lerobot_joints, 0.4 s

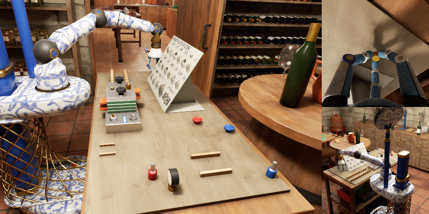R joints 133 -64 121 64 53 77 -4, 617 209 46, 0 1 -100, 100 -3 0, 16, tips 0 -15 146, 14 8 146, -14 8 146. Torso joints 482. Base. Camera 329 -1116 479, 22 87 -45, 97 -22 4
{"j1.pos": 132.9, "j2.pos": -64.4, "j3.pos": 121.2, "j4.pos": 64.0, "j5.pos": 53.0, "j6.pos": 76.6, "j7.pos": -3.9, "grip.pos": 11, "thumb_x.pos": 0.0, "thumb_y.pos": -15.3, "thumb_z.pos": 146.3, "index_x.pos": 14.4, "index_y.pos": 8.1, "index_z.pos": 146.4, "middle_x.pos": -14.4, "middle_y.pos": 7.8, "middle_z.pos": 146.5, "t1.pos": 481.6, "forward.pos": 0.0, "left.pos": 0.0, "turn_left.pos": 0.0}

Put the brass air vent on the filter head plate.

{"j1.pos": 120.7, "j2.pos": -59.3, "j3.pos": 111.2, "j4.pos": 79.4, "j5.pos": 55.7, "j6.pos": 77.8, "j7.pos": 31.9, "grip.pos": 1, "thumb_x.pos": 0.0, "thumb_y.pos": -2.9, "thumb_z.pos": 140.2, "index_x.pos": -1.8, "index_y.pos": -1.6, "index_z.pos": 137.3, "middle_x.pos": 1.9, "middle_y.pos": -1.0, "middle_z.pos": 137.3, "t1.pos": 481.7, "forward.pos": 0.0, "left.pos": 0.1, "turn_left.pos": 0.0}
